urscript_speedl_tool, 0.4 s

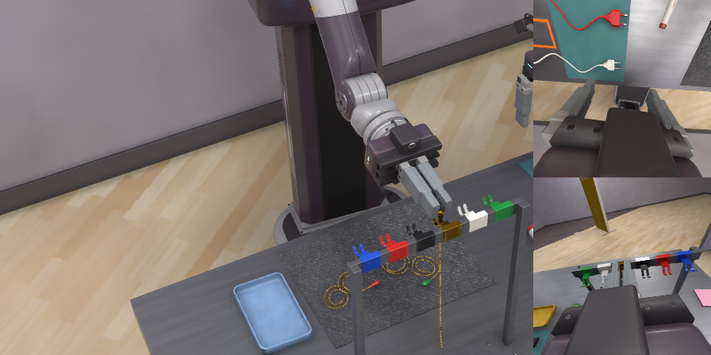R 149 821 881, 38 18 -91, -92 -1 -39, 8. L 402 967 1256, 0 100 0, -96 0 -28, 94. Base. Camera 1128, -6 65 76, 100 10 0

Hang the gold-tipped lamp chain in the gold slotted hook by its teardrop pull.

speedl(in_tool([-0.009, 0.000, -0.001, 0.00, 0.00, 0.00]), a=5) # right
rq_move(238) # right
speedl(in_tool([0.000, 0.000, 0.000, 0.00, 0.00, 0.00]), a=5) # left
rq_move(0) # left
set_base([0.000, 0.000, 0.000])
